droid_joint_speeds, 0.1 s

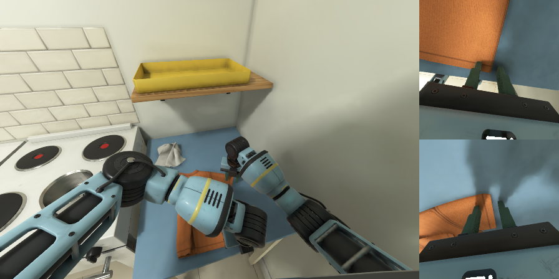R joints 61 9 -39 73 32 -103 51, 543 -130 816, -1 0 -100, -30 -95 0, 36. L joints 95 -9 -112 97 67 -77 122, 300 -105 818, 13 2 -99, 16 -99 0, 32. Torso joints 469. Base. Head -3 40. Camera 157 -4 1398, 76 -4 -65, -5 -100 0

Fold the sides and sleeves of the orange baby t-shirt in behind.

[0.00, -0.01, -0.01, -0.07, -0.01, 0.06, -0.03, 0.67, -0.04, -0.01, -0.03, -0.06, -0.02, 0.03, -0.03, 0.71, 0.000, 0.000, 0.000, 0.00, 0.00, 0.00]
